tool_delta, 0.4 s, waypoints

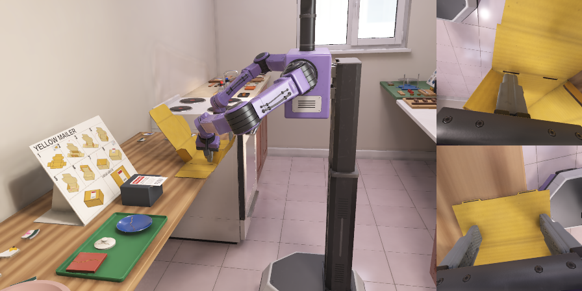R -12 584 1946, 0 100 0, 97 0 -24, 94. L -62 560 1606, 3 87 49, -98 -7 19, 0. Base. Camera 1439, -1 30 95, 100 5 0

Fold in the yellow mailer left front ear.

R500500508499500499501 L497511506509504500500 B500500500
